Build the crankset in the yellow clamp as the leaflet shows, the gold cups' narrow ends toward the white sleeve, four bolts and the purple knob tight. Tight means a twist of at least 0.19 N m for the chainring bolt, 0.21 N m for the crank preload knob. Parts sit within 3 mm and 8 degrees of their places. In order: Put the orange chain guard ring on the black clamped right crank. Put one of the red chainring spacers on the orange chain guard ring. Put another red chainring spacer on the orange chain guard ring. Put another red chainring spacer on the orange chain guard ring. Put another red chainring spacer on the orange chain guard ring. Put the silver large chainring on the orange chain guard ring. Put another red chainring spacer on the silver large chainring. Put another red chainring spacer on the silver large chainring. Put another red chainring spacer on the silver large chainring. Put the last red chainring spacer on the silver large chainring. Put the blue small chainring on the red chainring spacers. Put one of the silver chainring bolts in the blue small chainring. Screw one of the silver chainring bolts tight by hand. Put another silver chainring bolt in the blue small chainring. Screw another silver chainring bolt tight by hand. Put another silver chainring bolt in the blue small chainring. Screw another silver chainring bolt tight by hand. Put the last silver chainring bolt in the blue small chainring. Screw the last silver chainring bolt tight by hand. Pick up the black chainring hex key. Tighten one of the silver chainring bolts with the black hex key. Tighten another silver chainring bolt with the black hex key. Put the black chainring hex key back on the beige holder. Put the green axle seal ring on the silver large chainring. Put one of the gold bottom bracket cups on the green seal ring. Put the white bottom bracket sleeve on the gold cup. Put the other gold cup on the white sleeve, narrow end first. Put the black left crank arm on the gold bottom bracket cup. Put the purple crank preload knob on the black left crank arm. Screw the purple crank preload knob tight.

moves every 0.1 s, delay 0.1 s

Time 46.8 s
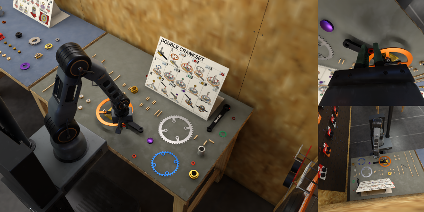C551 R456807466500600499400500498015e428680444

R471502534501520500500
R479501525501515500500
R486501517501510501500
R493501508
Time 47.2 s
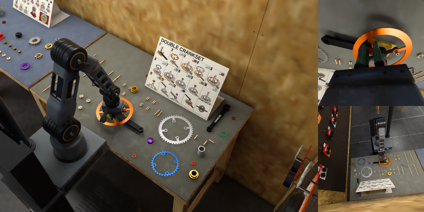C551 R447808477500600500402500520015e424680449

hold
R500501500500500500500
hold
hold
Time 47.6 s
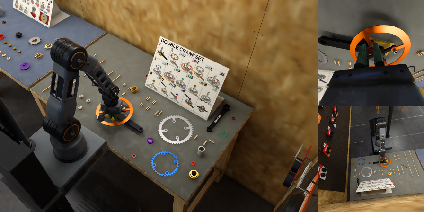C551 R446808478500600500402500521015e424680450

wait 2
R500501501
R500503501
R500505501
R500506501
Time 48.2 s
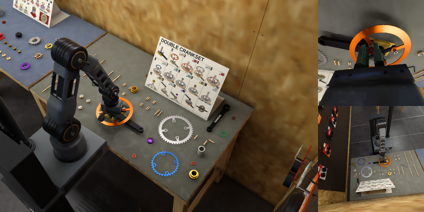C551 R446809478500600500402500521015e425681451

R500505501
R500505501
R500505500
R500506500
